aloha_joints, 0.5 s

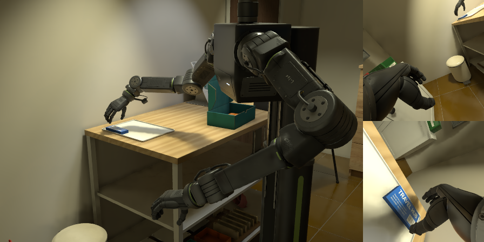R joints 12 50 10 59 77 -57 -88, 499 -593 864, 27 -32 -91, 76 65 0, 63, tips 12 1 105, 17 77 105, 3 77 105, -10 77 102, -23 80 90. L joints -26 73 -25 114 -50 2 107, 340 267 816, 16 -28 -95, -81 51 -29, 44, tips 13 -11 105, 18 -68 105, 3 -68 106, -10 -68 102, -23 -69 92. Torso joints 782. Base. Camera 436 1153 1339, -14 -95 -27, -99 15 -1
[-0.450, 1.274, -0.432, 1.996, -0.877, 0.036, 1.866, 0.54, 0.013, -0.011, 0.105, 0.018, -0.068, 0.105, 0.003, -0.068, 0.106, -0.010, -0.068, 0.102, -0.023, -0.069, 0.092, 0.217, 0.871, 0.177, 1.032, 1.339, -0.995, -1.545, 0.79, 0.012, 0.001, 0.105, 0.017, 0.077, 0.105, 0.003, 0.077, 0.105, -0.010, 0.077, 0.102, -0.023, 0.080, 0.090, 0.782, 0.000, 0.000, 0.000]

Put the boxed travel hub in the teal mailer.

[-0.449, 1.275, -0.433, 1.996, -0.877, 0.035, 1.867, 0.55, 0.013, -0.011, 0.105, 0.018, -0.068, 0.105, 0.003, -0.068, 0.106, -0.010, -0.068, 0.102, -0.023, -0.069, 0.092, 0.247, 0.808, 0.156, 0.918, 1.335, -0.932, -1.648, 0.66, 0.013, 0.003, 0.105, 0.017, 0.073, 0.105, 0.003, 0.074, 0.105, -0.010, 0.075, 0.102, -0.023, 0.076, 0.091, 0.782, 0.000, 0.000, 0.000]
